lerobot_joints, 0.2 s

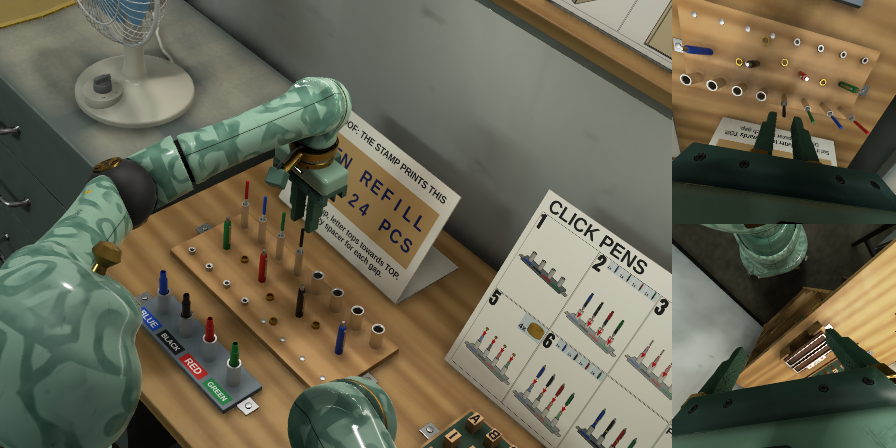R joints 127 12 -97 113 144 -95 125, 349 7 243, 0 0 -100, 0 100 0, 110. L joints 50 67 -18 72 116 -137 71, 454 601 133, -1 1 -100, -50 87 1, 22. Torso joints 291. Base. Camera 166 -477 1159, 22 70 -68, 97 -21 10
{"right_j1.pos": 127.4, "right_j2.pos": 12.3, "right_j3.pos": -97.2, "right_j4.pos": 112.8, "right_j5.pos": 143.9, "right_j6.pos": -94.7, "right_j7.pos": 124.8, "right_grip.pos": 100, "left_j1.pos": 50.0, "left_j2.pos": 66.7, "left_j3.pos": -18.1, "left_j4.pos": 72.1, "left_j5.pos": 115.9, "left_j6.pos": -136.8, "left_j7.pos": 71.5, "left_grip.pos": 20, "t1.pos": 291.4, "forward.pos": 0.0, "left.pos": 0.0, "turn_left.pos": 0.0}

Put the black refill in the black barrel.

{"right_j1.pos": 127.4, "right_j2.pos": 12.3, "right_j3.pos": -97.2, "right_j4.pos": 112.8, "right_j5.pos": 143.9, "right_j6.pos": -94.7, "right_j7.pos": 124.8, "right_grip.pos": 100, "left_j1.pos": 47.8, "left_j2.pos": 66.3, "left_j3.pos": -17.1, "left_j4.pos": 72.3, "left_j5.pos": 113.9, "left_j6.pos": -134.4, "left_j7.pos": 69.9, "left_grip.pos": 20, "t1.pos": 291.4, "forward.pos": 0.0, "left.pos": 0.0, "turn_left.pos": 0.0}
